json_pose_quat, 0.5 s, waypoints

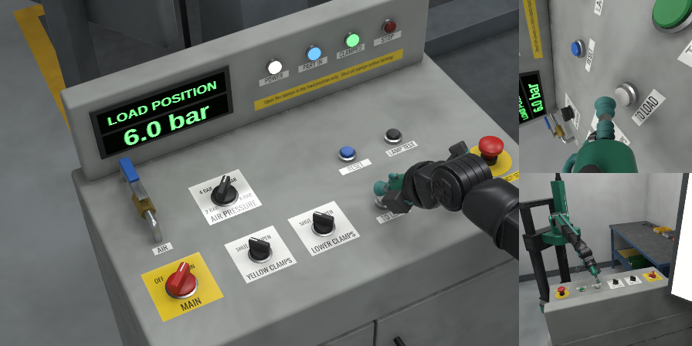R 800 -520 954, 66 -37 -66, -70 3 -72, 40. Camera 614 398 1957, 27 -64 -72, -94 -33 -6
{"arm": {"position": [0.800, -0.520, 0.954], "rotation": [0.150, -0.577, 0.703, -0.387], "gripper": 0.040}}

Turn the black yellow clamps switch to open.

{"arm": {"position": [0.853, -0.438, 0.975], "rotation": [0.179, -0.624, 0.661, -0.377]}}
